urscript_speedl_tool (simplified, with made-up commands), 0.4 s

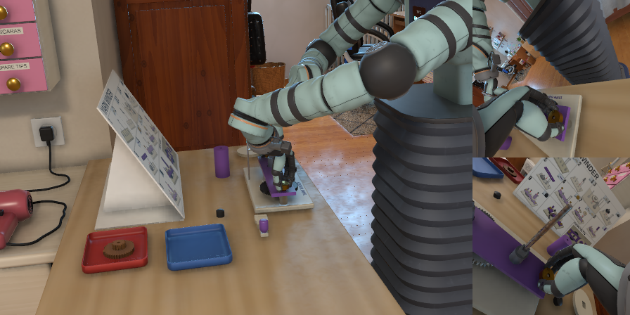R 56 469 1343, 1 100 -1, -100 1 4, 18, tips 14 24 104, 20 54 105, 5 55 105. L 75 470 1127, 0 100 0, -54 0 -84, 19, tips 13 -24 104, 20 -55 105, 5 -55 105. Base. Camera 529, -2 34 94, 100 6 0

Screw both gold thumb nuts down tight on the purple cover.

right: speedl(in_tool([-0.001, 0.000, 0.001, 0.00, 0.00, 0.75]), a=5)
right: rq_move(243)
right: set_thumb([-0.004, -0.009, 0.004])
right: set_index([0.001, 0.005, 0.002])
right: set_middle([0.000, 0.004, 0.001])
left: speedl(in_tool([0.000, -0.001, 0.000, 0.00, -0.01, 0.74]), a=5)
left: rq_move(242)
left: set_thumb([0.000, 0.000, 0.000])
left: set_index([0.000, 0.000, 0.000])
left: set_middle([0.000, 0.000, 0.000])
set_base([0.000, 0.000, 0.000])
